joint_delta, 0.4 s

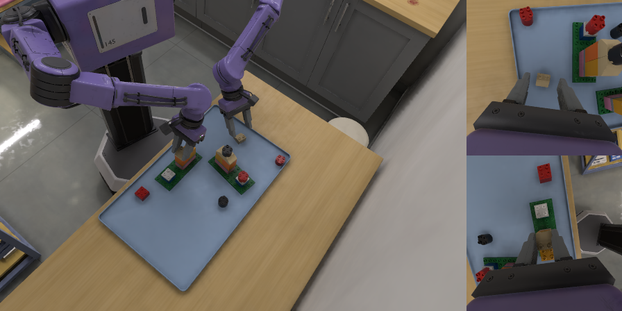R joints 109 8 62 91 69 100 120, 482 -41 96, 10 -33 -94, -96 -27 0, 31. L joints 103 54 61 124 36 73 60, 497 180 66, 47 -1 -88, -2 -100 0, 56. Torso joints 781. Base. Camera 942 -298 1030, -34 36 -87, 59 80 10

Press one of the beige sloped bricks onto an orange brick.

R502505502506503500499490 L479492492489480485518500 T499 B500500500
